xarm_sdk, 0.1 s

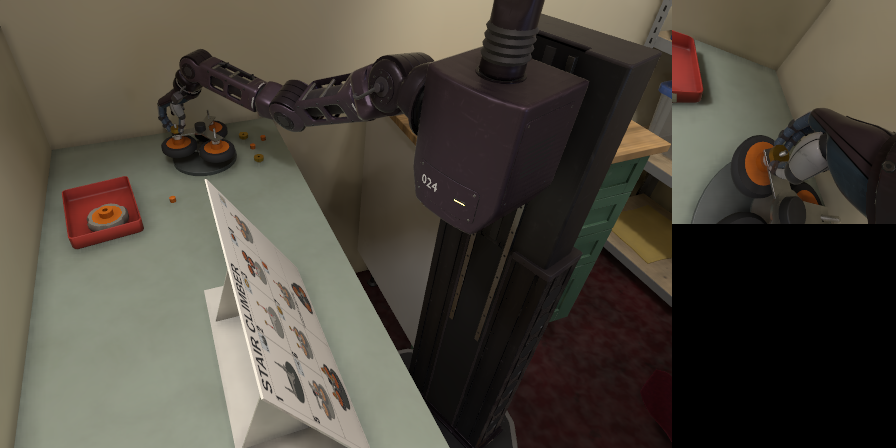R 268 -756 105, 0 1 -100, 45 -89 -1, 18, tips 13 24 104, 20 54 105, 5 56 105, -8 34 51, -18 33 47. Base. Camera 629 371 746, -47 -60 -65, -80 61 2
arm.set_servo_cartesian([268.2, -755.7, 105.1, -179.4, -0.2, 26.9])
arm.set_gripper_position(192)
arm.move_thumb(12.5, 24.0, 104.2)
arm.move_index(20.2, 53.9, 104.9)
arm.move_middle(5.2, 55.8, 104.8)
arm.move_ring(-8.3, 33.7, 51.3)
arm.move_little(-17.6, 33.0, 46.7)
base.move(0.0, 0.0, 0.0)

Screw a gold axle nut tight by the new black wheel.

arm.set_servo_cartesian([268.5, -756.5, 105.3, -179.5, -0.2, -3.5])
arm.set_gripper_position(35)
arm.move_thumb(13.4, 44.2, 97.0)
arm.move_index(18.7, 46.0, 102.4)
arm.move_middle(4.9, 47.0, 101.5)
arm.move_ring(-8.3, 33.7, 49.3)
arm.move_little(-17.4, 33.0, 45.0)
base.move(0.0, -0.1, 0.0)
